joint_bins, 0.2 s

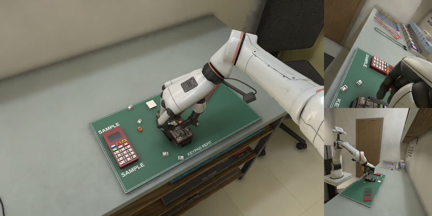R joints 18 21 87 12 97 -136, 607 -21 53, 1 7 -100, 20 98 7, 5, tips 24 48 155, 25 86 157, 9 62 102, -14 56 90, -30 55 82. Torso joints 331. Base. Camera 262 267 688, 53 -35 -77, -50 -86 5

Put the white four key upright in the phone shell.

129 95 173 151 91 157 9 128 128 128 128 128 128 128 128 128 128 128 129 128 128 128 128 128 128 128
